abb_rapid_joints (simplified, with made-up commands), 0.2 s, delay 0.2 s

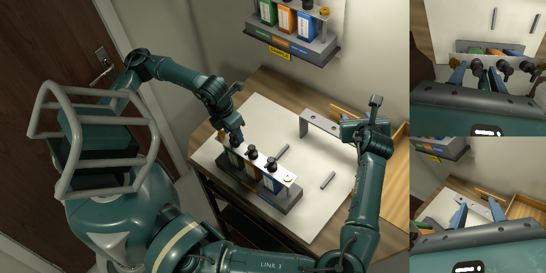R joints 108 60 -106 87 -58 38 -29, 617 -254 289, 59 57 -57, 69 -72 0, 48. L joints 92 21 -81 107 -89 94 80, 403 13 215, 8 -8 -99, -9 -99 7, 50. Torso joints 406. Base. Camera -3 -583 1203, 28 53 -80, 71 -67 -20
T_ROB_R: MoveAbsJ [107.7,59.8,-106.4,87.5,-57.6,37.9,-29.1], v10, fine, tool0;
T_ROB_R: g_MoveTo 48.0;
T_ROB_L: MoveAbsJ [92.0,21.4,-80.9,106.6,-89.5,94.0,80.1], v10, fine, tool0;
T_ROB_L: g_MoveTo 49.9;
Set_torso [405.9];
Set_base [0.0,0.0,0.0];

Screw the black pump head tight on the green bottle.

T_ROB_R: MoveAbsJ [107.7,59.9,-106.3,87.5,-57.5,38.0,-29.3], v10, fine, tool0;
T_ROB_L: MoveAbsJ [90.7,17.9,-83.6,102.2,-88.1,96.2,83.0], v100, fine, tool0;
Set_base [0.0,-0.2,0.0];
